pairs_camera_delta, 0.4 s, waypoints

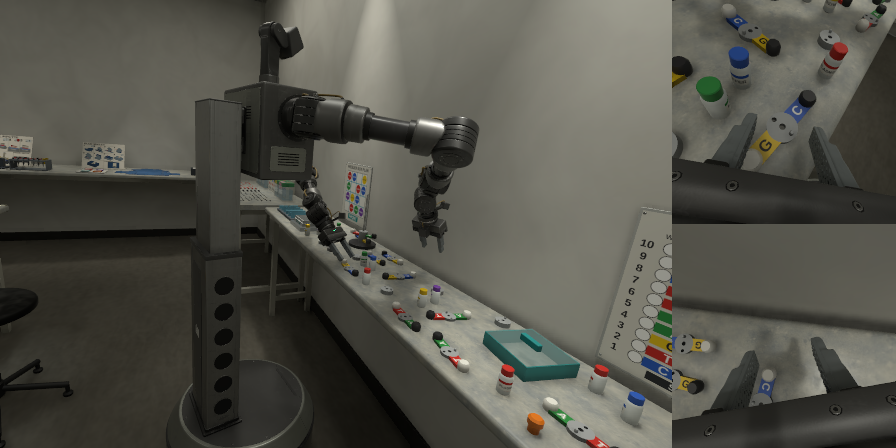R 352 81 1212, 28 78 56, 70 23 -68, 58. L 37 123 1281, 54 79 -31, -63 13 -77, 58. Base. Camera 467, 9 -97 -24

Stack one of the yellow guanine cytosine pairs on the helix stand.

R: position x=+0 y=+0 z=+0 | L: position x=+12 y=+30 z=-7 rotation rx=+0.0 ry=+0.5 rz=+0.1 | base forward=+0 left=+0 turn_left=+0.0
